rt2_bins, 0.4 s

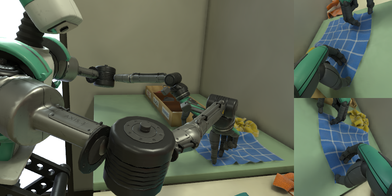R 634 -82 15, 0 0 -100, 66 75 0, 39, tips 15 20 124, 24 75 125, 6 73 125, -10 40 66, -22 39 59. L 634 107 15, 1 0 -100, -72 69 0, 39, tips 15 -20 124, 24 -74 125, 6 -73 125, -10 -40 66, -21 -39 59. Base. Camera 261 -689 377, 22 94 -26, 98 -21 4

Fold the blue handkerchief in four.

0 128 131 128 128 128 128 229 128 139 126 128 122 127 128 121 127 128 128 125 129 129 126 128 126 128 128 128 128 231 128 118 125 127 135 127 128 134 127 128 128 125 129 128 126 128 128 128
